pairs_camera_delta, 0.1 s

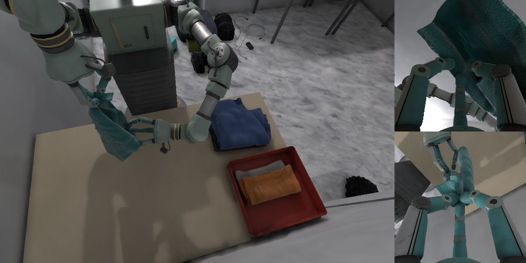R -254 -83 477, -3 50 86, -76 55 -35, 4, tips 0 -13 144, 10 2 143, -7 3 143. L -242 -3 705, -100 -3 0, -2 90 -44, 22, tips 0 19 147, 17 -9 146, -17 -9 146. Base. Camera 897, 5 -44 -90

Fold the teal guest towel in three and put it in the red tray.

R: position x=+0 y=+0 z=+0 rotation rx=+0.0 ry=+0.0 rz=+0.0 grip=+10 thumb thumb_x=+0 thumb_y=+19 thumb_z=-11 index index_x=-27 index_y=-11 index_z=-20 middle middle_x=+24 middle_y=-13 middle_z=-19 | L: position x=+0 y=+0 z=+0 grip=-1 thumb thumb_x=+0 thumb_y=+0 thumb_z=+0 index index_x=+0 index_y=+0 index_z=+0 middle middle_x=+0 middle_y=+0 middle_z=+0 | base forward=+0 left=+0 turn_left=+0.0
